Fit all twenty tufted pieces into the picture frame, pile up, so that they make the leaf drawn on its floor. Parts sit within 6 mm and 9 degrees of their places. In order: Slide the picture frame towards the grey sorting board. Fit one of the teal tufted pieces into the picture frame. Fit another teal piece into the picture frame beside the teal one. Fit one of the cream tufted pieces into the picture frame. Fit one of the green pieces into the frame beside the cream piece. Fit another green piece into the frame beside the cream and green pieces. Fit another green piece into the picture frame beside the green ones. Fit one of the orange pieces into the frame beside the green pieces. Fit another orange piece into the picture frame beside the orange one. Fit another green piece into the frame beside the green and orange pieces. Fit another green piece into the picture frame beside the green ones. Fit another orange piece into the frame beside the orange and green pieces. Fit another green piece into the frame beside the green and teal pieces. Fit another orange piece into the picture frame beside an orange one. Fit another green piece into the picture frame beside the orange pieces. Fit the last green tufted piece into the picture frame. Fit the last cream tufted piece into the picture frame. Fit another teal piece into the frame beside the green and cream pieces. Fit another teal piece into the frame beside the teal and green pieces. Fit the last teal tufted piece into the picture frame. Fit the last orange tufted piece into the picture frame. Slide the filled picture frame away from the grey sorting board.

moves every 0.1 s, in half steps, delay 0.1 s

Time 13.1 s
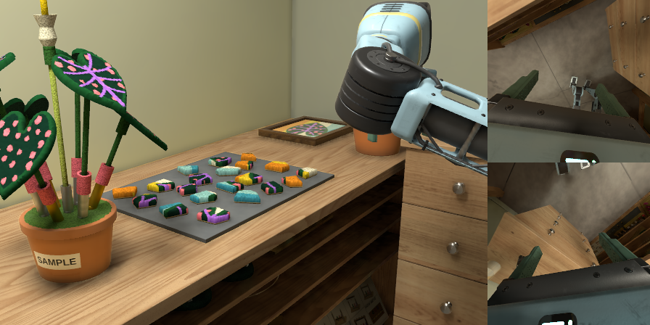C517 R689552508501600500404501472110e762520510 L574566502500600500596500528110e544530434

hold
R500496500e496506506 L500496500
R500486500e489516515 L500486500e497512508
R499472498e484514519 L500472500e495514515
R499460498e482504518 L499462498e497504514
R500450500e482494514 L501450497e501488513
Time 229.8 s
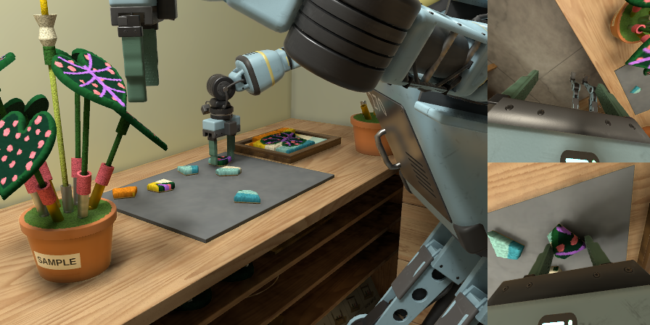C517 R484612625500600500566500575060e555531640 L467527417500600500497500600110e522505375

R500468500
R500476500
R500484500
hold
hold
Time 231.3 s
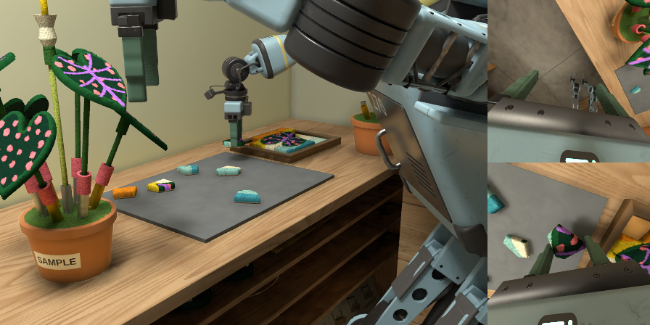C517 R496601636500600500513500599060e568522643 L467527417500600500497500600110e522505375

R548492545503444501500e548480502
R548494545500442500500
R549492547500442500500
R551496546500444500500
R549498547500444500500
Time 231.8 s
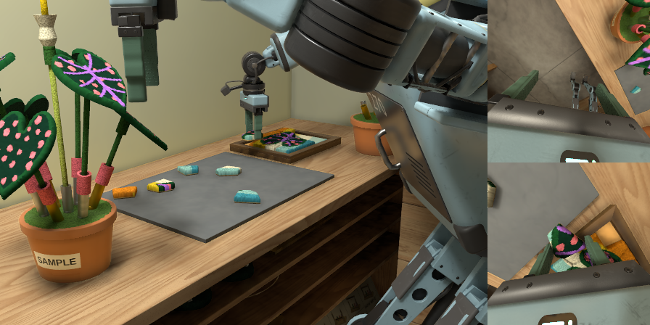C517 R508599647500600500466500594060e580515643 L467527417500600500497500600110e522505375

R547498548500444500500
R549500547502444499500
R551502546502444499500
R548504545500444500500
R549504547500442500500e524494495
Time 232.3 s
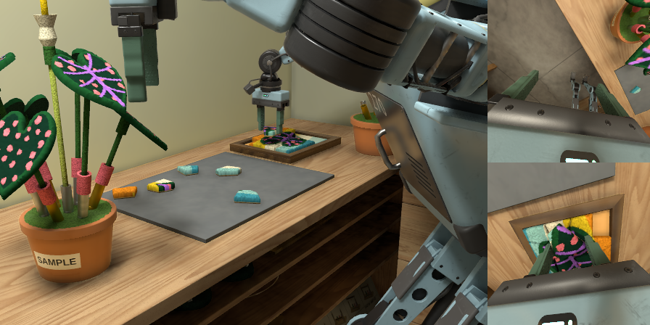C517 R523599661500600500421500561060e589510642 L467527417500600500497500600110e522505375

R549506547502442499500e524498495
R548508545502442499500e522500495
R548508545500444500500e520502496
R548510545500444500500
R546512544502444499500
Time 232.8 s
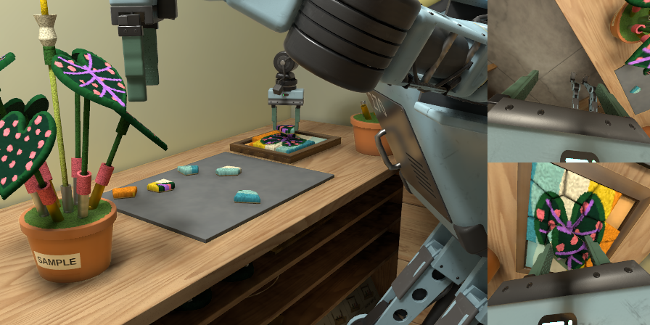C517 R536600673500600500401500512060e595509640 L467527417500600500497500600110e522505375

R538512536502446499500
R528510527500450500500
R518508518500460500500
R512506513502470499500
R504502505500484500500
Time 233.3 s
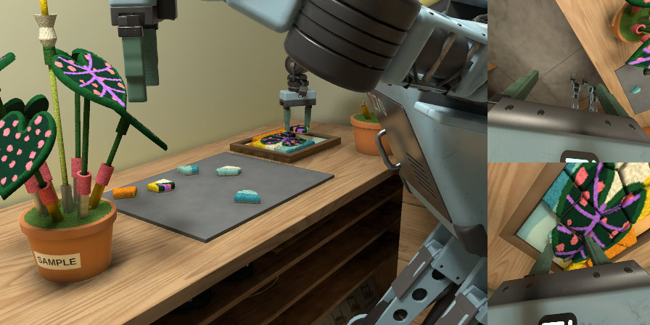C517 R545603682500600500406500467060e597510640 L467527417500600500497500600110e522505375

R503500501500494500500
hold
hold
R500508500499500498500
R500516500499498498500
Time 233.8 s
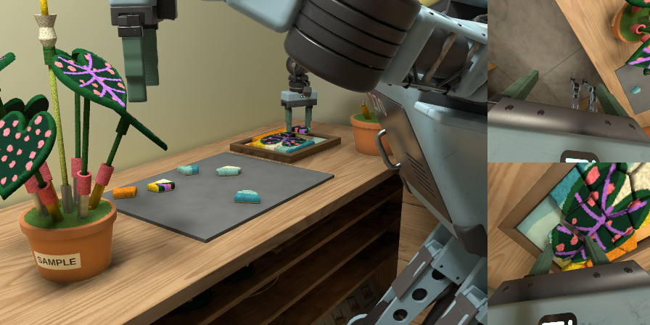C517 R546604683500600500409500460060e597510640 L467527417500600500497500600110e522505375

R499520498499498498500
R500518500498500501500
R500514500494500511500
R501510502492500523500e527514493
R503506501489500526500
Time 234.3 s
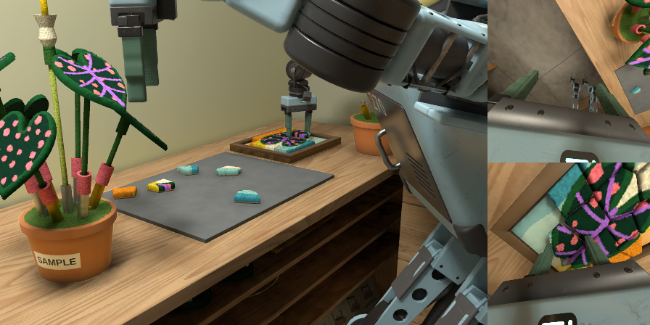C517 R546608683498600498409497459060e596512641 L467527417500600500497500600110e522505375

R501504502488500524500
R496502500493500516500
R491500499497500508500
R490500497
R493502499498500501518
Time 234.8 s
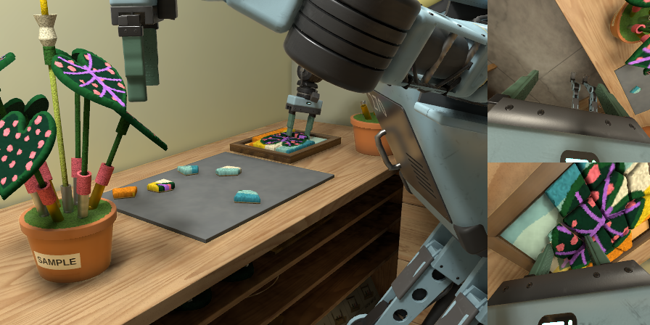C517 R545609683480598490411478460060e601516640 L467527417500600500497500600110e522505375

R496502500500500500500
R498500501
hold
hold
hold
R500492500
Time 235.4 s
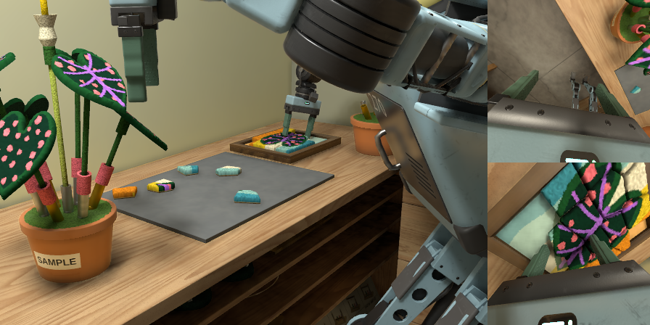C517 R544609683480597490411478460078e600516640 L467527417500600500497500600110e522505375

R500484500
R502476499
R499472498500500500491
R491476489500498500500
R478484477501496497500
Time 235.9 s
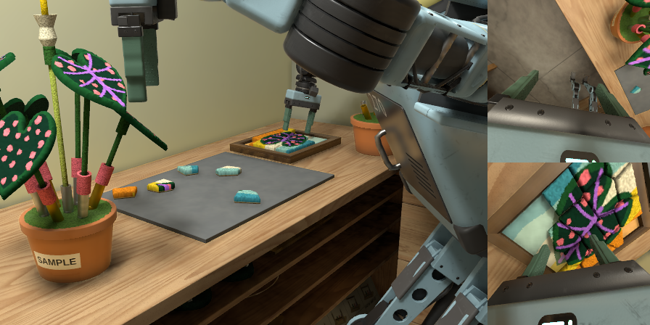C517 R544604682480597490411478460070e602514639 L467527417500600500497500600110e522505375

R461486457501494497500
R447484439501492497500
R434482423502492495500e486490503
R421482411502492495500e477498507
R414484405503492497500
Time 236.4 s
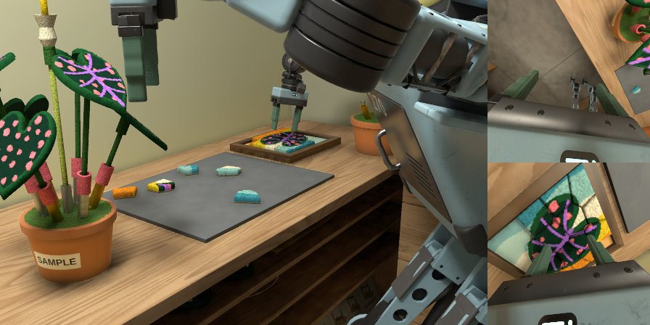C517 R531600667484598491413482454069e600511639 L467527417500600500497500600110e522505375

R416488405502492495500
R415488403500492496500
R415490403501492497500
R415494403503492497500
R414496405503492497500
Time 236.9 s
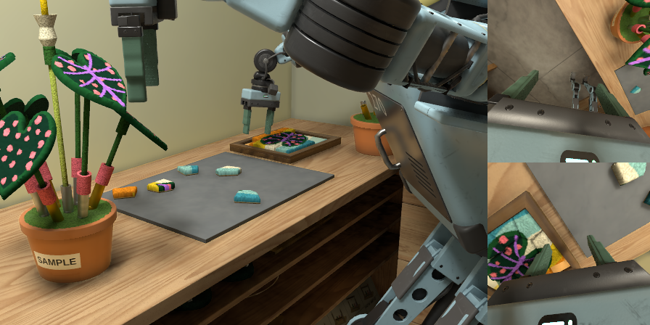C517 R508596642488599492416486447069e587513642 L467527417500600500497500600110e522505375

R414498405502492495500
R413500403502492495500
R416502405503492497500
R416504405501492497500
R416506405503492497500e391538471
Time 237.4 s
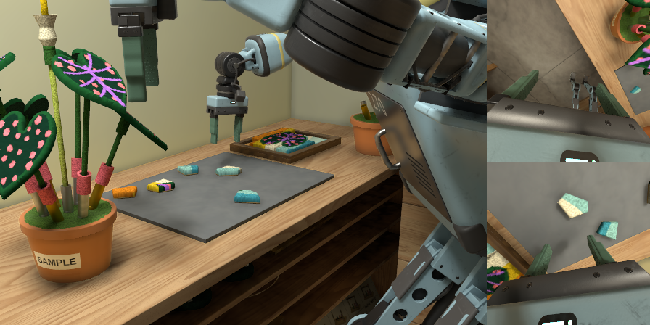C517 R485596616493600495420491440069e563524642 L467527417500600500497500600110e522505375

R413510403503492497500e387536460
R414510405503490497500
R417514406503490497500
R417516406504492498500
R423518410504492498500
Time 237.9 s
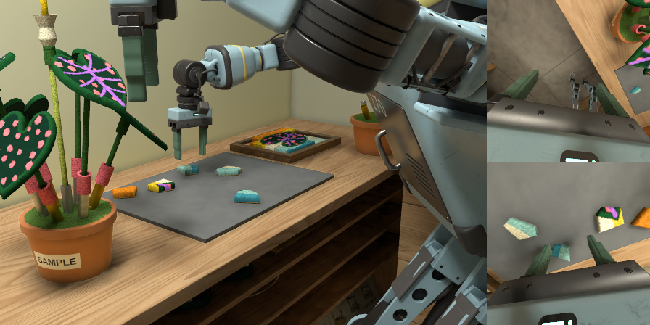C517 R462599591497600497425496434069e533534631 L467527417500600500497500600110e522505375

R434518423503492497500
R448516441503494497500
R465512462504494498500
R480508478
R492504490500498500500
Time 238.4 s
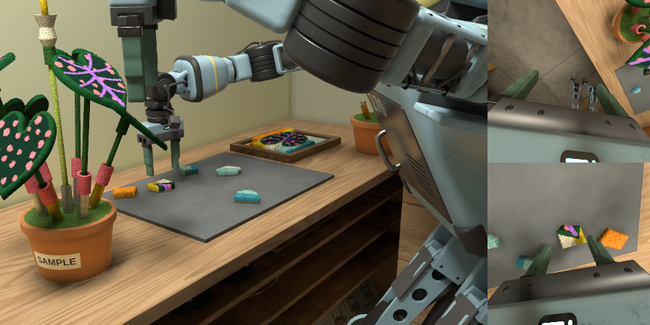C517 R447603574500600500430500429069e514539613 L467527417500600500497500600110e522505375

R497502497
hold
hold
R499516503
R500530504502498499500
R499538503
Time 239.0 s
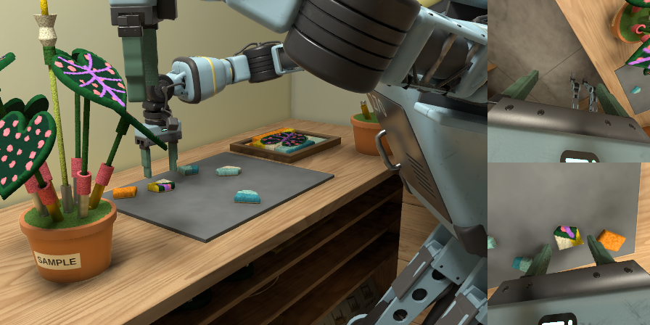C517 R446605574500600500430500429069e513540611 L467527417500600500497500600110e522505375

R500536500
R500528500
R500516500
R500508500
hold
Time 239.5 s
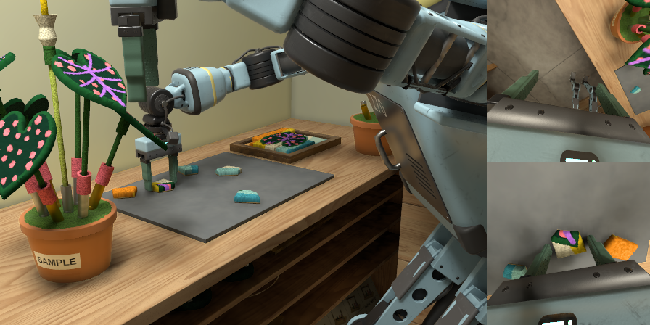C517 R446613574501600500430501428069e512543610 L467527417500600500497500600110e522505375

hold
R500500500500500500485
hold
hold
hold
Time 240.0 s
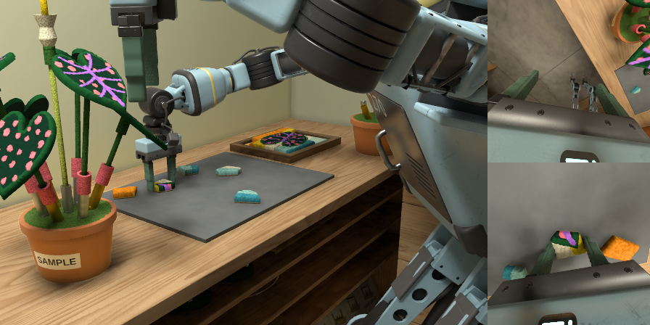C517 R446613574501600501430501428056e512544610 L467527417500600500497500600110e522505375

hold
R500500500500500500497
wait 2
R500498500
R500490500
R500482500
R500474500
R500470500
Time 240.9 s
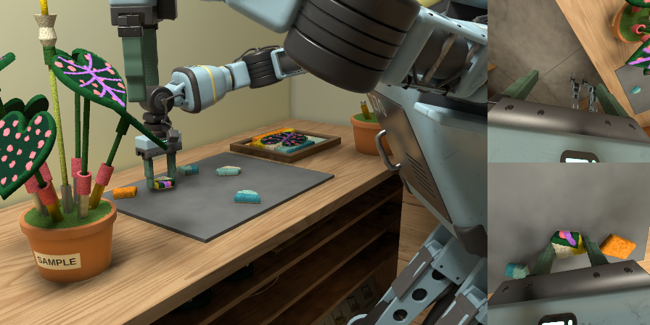C517 R446611574501600501430501428056e512543610 L467527417500600500497500600110e522505375

R500472500
R500478500
R500488500
hold
hold
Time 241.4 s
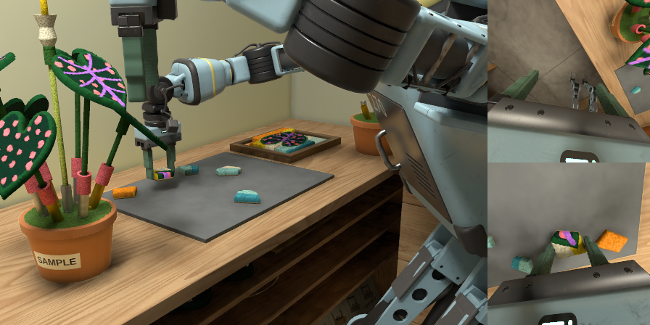C517 R446605574500600501430501428056e513540611 L467527417500600500497500600110e522505375

R510496513500508500500
R522490528500516500500
R538486545500524500500
R551484561500530500500
R565484581500532500500
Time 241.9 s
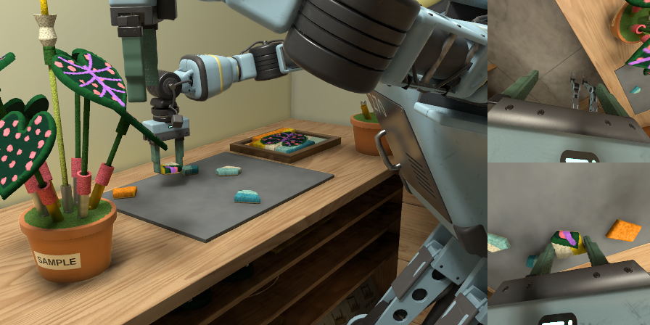C517 R452603581500600501421501438056e517539617 L467527417500600500497500600110e522505375

R576482592498532501500e586472573
R581484599498532501500e595466569
R584486600500534500500
R583488598499534498500
R581488599499532498500
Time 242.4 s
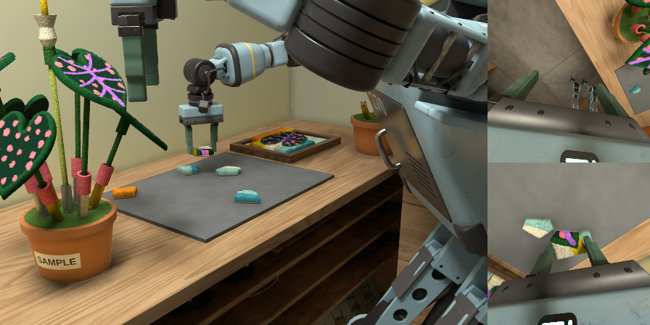C517 R473599606500600500406500465056e540532635 L467527417500600500497500600110e522505375

R582492601499532498500
R581494599500532500500
R582496601500532500500
R582496601499532498500
R582498601501532497500
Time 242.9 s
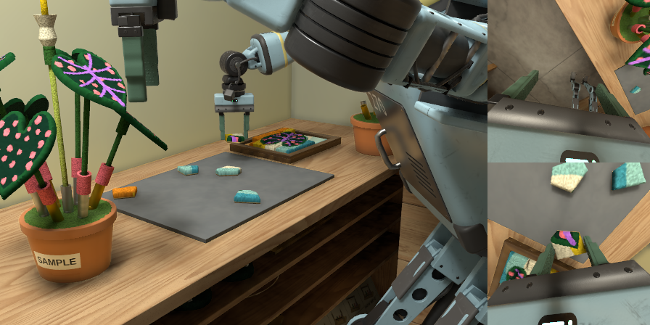C517 R493597630500600500400500492056e567522643 L467527417500600500497500600110e522505375

R581502599502532499500e575470500
R582504601500534500500
R582504601500534500500
R584508600500532500500
R581510599500532500500
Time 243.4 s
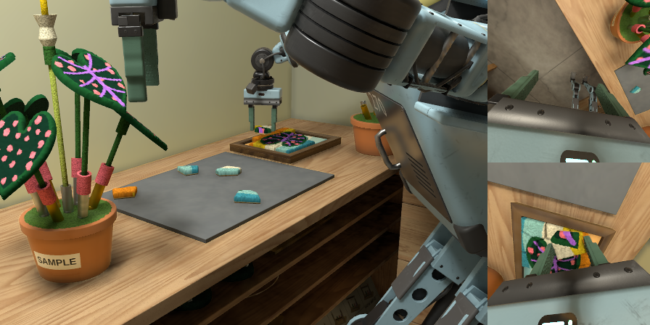C517 R518597660500600500403500526056e585514643 L467527417500600500497500600110e522505375

R581512599500532500500e530494494
R582512601502532499500e524500495
R581514599502534499500e514502497
R577516594500534500500e499510503
R564516578500530500500
